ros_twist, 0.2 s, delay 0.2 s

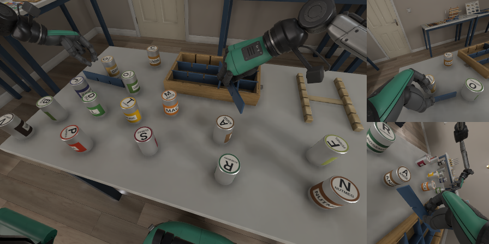R 556 19 935, 40 22 -89, -48 88 0, 0, tips 15 40 125, 24 55 125, 7 55 126, -10 43 56, -22 41 51. L 564 520 933, 3 -43 -90, -100 -4 -1, 17, tips 15 -31 125, 23 -62 125, 6 -63 125, -10 -40 66, -22 -39 59. Base. Head 17 43. Camera 152 24 1244, 57 21 -79, 29 -96 -5

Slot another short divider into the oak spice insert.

right_twist: {linear: {x: 0.200, y: 0.136, z: -0.019}, angular: {x: 0.02, y: 0.00, z: -0.68}}
right_gripper: {position: 0.000}
right_thumb: {thumb_x: 0.000, thumb_y: 0.000, thumb_z: 0.000}
right_index: {index_x: 0.000, index_y: 0.000, index_z: 0.000}
right_middle: {middle_x: 0.000, middle_y: 0.000, middle_z: 0.000}
right_ring: {ring_x: 0.000, ring_y: 0.000, ring_z: 0.000}
right_little: {little_x: 0.000, little_y: 0.000, little_z: 0.000}
left_twist: {linear: {x: 0.000, y: 0.000, z: 0.000}, angular: {x: 0.00, y: 0.00, z: 0.00}}
left_gripper: {position: 0.017}
left_thumb: {thumb_x: 0.000, thumb_y: 0.000, thumb_z: 0.000}
left_index: {index_x: 0.000, index_y: 0.000, index_z: 0.000}
left_middle: {middle_x: 0.000, middle_y: 0.000, middle_z: 0.000}
left_ring: {ring_x: 0.000, ring_y: 0.000, ring_z: 0.000}
left_little: {little_x: 0.000, little_y: 0.000, little_z: 0.000}
cmd_vel: {linear: {x: 0.000, y: 0.000}, angular: {z: 0.00}}
head: {pan: 0.00, tilt: 0.00}
